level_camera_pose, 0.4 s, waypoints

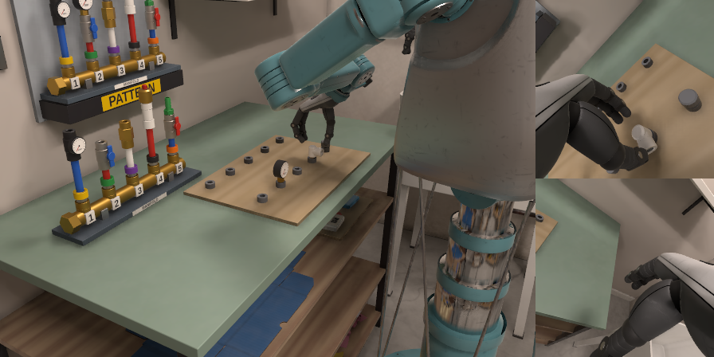R 420 269 1367, 0 100 0, -64 0 77, 96, tips 15 -12 123, 21 106 124, 4 106 125. L 117 454 1212, 1 100 -2, 87 -1 -50, 48, tips 15 -15 124, 21 -78 125, 4 -78 125. Base. Camera 529, 0 42 91, 100 1 0
R605567592500600500436500577096t500500500i500500500m500500500 L529613553501600498587499450048t500500500i500500500m500500500 B500500500

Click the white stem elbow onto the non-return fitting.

L530619553500600500586500449048t501501500
